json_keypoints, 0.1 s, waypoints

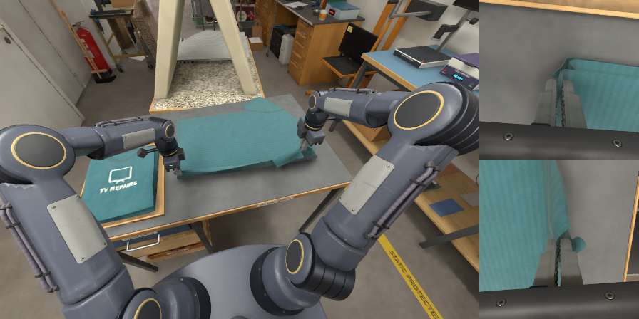R 457 -396 956, 3 0 -100, -100 0 -3, 3. L 513 114 892, -6 0 -100, 100 0 -6, 5. Base. Head -15 52. Camera 46 -20 1510, 59 -16 -79, -26 -97 0
{"right": {"points": [453.3, -396.1, 1076.1, 468.6, -396.0, 956.5, 445.3, -396.1, 955.8]}, "left": {"points": [520.3, 113.8, 1012.1, 525.4, 114.0, 891.5, 500.2, 114.0, 893.1]}, "base": [0.0, 0.0, 0.000], "head": [-0.260, 0.908]}

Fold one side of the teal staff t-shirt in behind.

{"right": {"points": [499.0, -397.8, 1087.7, 508.7, -397.8, 967.7, 488.7, -397.7, 967.7]}, "left": {"points": [539.0, 113.9, 1016.7, 545.3, 113.9, 896.1, 518.5, 113.9, 897.7]}, "head": [-0.247, 0.909]}
